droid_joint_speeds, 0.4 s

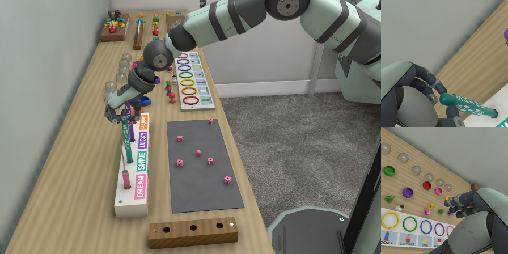R joints 156 30 36 97 58 -17 -18, 546 -266 331, 0 0 -100, 97 -26 0, 81, tips 13 -10 103, 18 89 104, 3 90 105, -11 90 102. L joints 126 11 9 69 23 -18 -2, 679 302 165, 0 -1 -100, -93 -37 1, 10, tips 15 -23 91, 14 -55 92, 6 -36 62, -8 -34 55. Torso joints 700. Base. Camera 361 940 600, 19 -82 -54, -98 -22 -1

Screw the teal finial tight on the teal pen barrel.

[0.00, 0.00, 0.00, 0.00, 0.00, 0.00, 0.00, 0.00, 0.000, 0.000, 0.000, 0.000, 0.000, 0.000, 0.000, 0.000, 0.000, 0.000, 0.000, 0.000, -0.11, -0.20, 0.04, -0.20, 0.44, -0.15, 0.47, 0.88, 0.000, 0.000, 0.000, 0.000, 0.000, 0.000, 0.000, 0.000, 0.000, 0.000, 0.000, 0.000, 0.000, 0.000, 0.000, 0.000]
